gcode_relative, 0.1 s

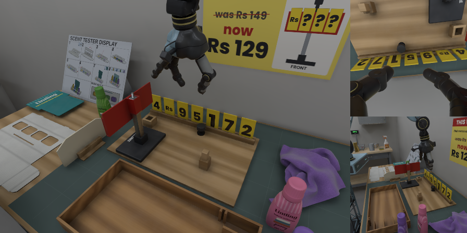R 709 -138 1067, 17 4 -98, -5 100 3, 52, tips 0 -39 175, 30 125 157, 0 37 178, -30 125 157. Camera 262 -505 1349, 58 58 -57, 68 -73 -5

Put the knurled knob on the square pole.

G91 G1 X5.6 Y-4.4 Z-12.1 A0.1 B-0.5 C5.1 S52.9
